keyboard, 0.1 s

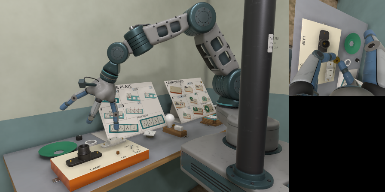R -201 187 713, -45 88 13, -9 -19 98, 15, tips 0 -16 157, 102 0 153, 0 18 158, -102 0 154. Base. Camera 374, 0 15 99, 100 2 0

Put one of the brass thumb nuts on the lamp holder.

> a13 f15 s13 k1 q2 l6 x15
